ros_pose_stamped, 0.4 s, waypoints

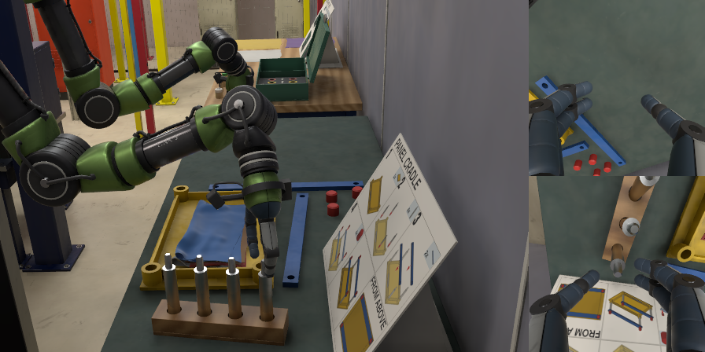R 601 -306 154, 0 0 -100, -28 96 0, 43, tips 0 -30 146, 12 29 147, -12 29 147. L 491 452 136, 0 -1 -100, 57 82 -1, 60, tips 0 39 145, 12 -38 146, -12 -38 147. Base. Camera 671 -1145 668, -7 91 -40, 100 6 -4
right_pose: {position: {x: 0.6009, y: -0.3061, z: 0.1539}, orientation: {x: 0.139, y: -0.990, z: 0.000, w: 0.000}}
right_gripper: {position: 0.0425}
right_thumb: {thumb_x: 0.0000, thumb_y: -0.0303, thumb_z: 0.1456}
right_index: {index_x: 0.0115, index_y: 0.0294, index_z: 0.1469}
right_middle: {middle_x: -0.0115, middle_y: 0.0292, middle_z: 0.1469}
left_pose: {position: {x: 0.4914, y: 0.4517, z: 0.1360}, orientation: {x: -0.301, y: -0.954, z: 0.003, w: 0.000}}
left_gripper: {position: 0.0603}
left_thumb: {thumb_x: 0.0000, thumb_y: 0.0393, thumb_z: 0.1455}
left_index: {index_x: 0.0115, index_y: -0.0379, index_z: 0.1465}
left_middle: {middle_x: -0.0115, middle_y: -0.0383, middle_z: 0.1467}
base: {forward: 0.0000, left: 0.0000, turn_left: 0.000}

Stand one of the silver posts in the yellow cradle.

right_pose: {position: {x: 0.6003, y: -0.3052, z: 0.0840}, orientation: {x: 0.139, y: -0.990, z: 0.000, w: -0.001}}
right_gripper: {position: 0.0427}
right_thumb: {thumb_x: 0.0000, thumb_y: -0.0298, thumb_z: 0.1456}
right_index: {index_x: 0.0115, index_y: 0.0295, index_z: 0.1469}
right_middle: {middle_x: -0.0115, middle_y: 0.0290, middle_z: 0.1469}
left_pose: {position: {x: 0.4896, y: 0.4556, z: 0.1319}, orientation: {x: -0.295, y: -0.955, z: 0.003, w: 0.001}}
left_gripper: {position: 0.0611}
left_thumb: {thumb_x: 0.0000, thumb_y: 0.0396, thumb_z: 0.1455}
left_index: {index_x: 0.0115, index_y: -0.0388, index_z: 0.1463}
left_middle: {middle_x: -0.0115, middle_y: -0.0386, middle_z: 0.1467}
